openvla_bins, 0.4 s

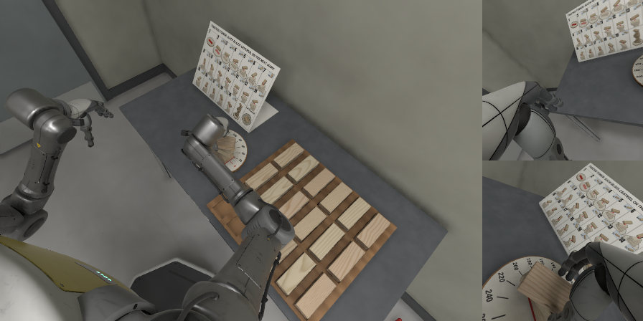R -92 -82 960, 0 51 86, 18 -84 50, 63, tips 12 11 134, 26 90 135, 7 90 135, -11 44 68. L -463 -105 805, 0 52 85, -11 85 -52, 104, tips 9 10 133, 25 -112 135, 6 -113 135, -11 -113 131. Base. Camera 1587, 1 -52 -86

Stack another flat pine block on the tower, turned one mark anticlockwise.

147 130 84 126 120 114 154 128 128 128 128 128 128 128 128 128 128 128 129 128 128 128 128 128 128 255 128 128 128 128 128 128 128 128 128 128 128 128 128 128 128
